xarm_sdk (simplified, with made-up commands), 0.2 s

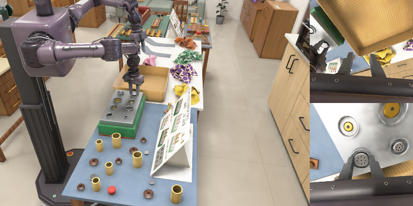R 447 98 130, 0 0 -100, -91 41 0, 34. L 483 307 306, 20 -17 -96, 66 76 0, 36. Base. Camera 537 -1143 937, 2 81 -58, 100 -1 3
right.set_servo_cartesian([446.6, 97.9, 129.6, -180.0, 0.1, -113.9])
right.set_gripper_position(260)
left.set_servo_cartesian([482.9, 307.4, 306.2, 180.0, 15.3, 139.1])
left.set_gripper_position(279)
base.move(0.0, 0.0, 0.0)

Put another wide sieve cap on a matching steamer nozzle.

right.set_servo_cartesian([446.6, 98.0, 129.7, -180.0, 0.1, -113.9])
right.set_gripper_position(376)
left.set_servo_cartesian([482.9, 307.5, 306.2, 180.0, 15.3, 139.1])
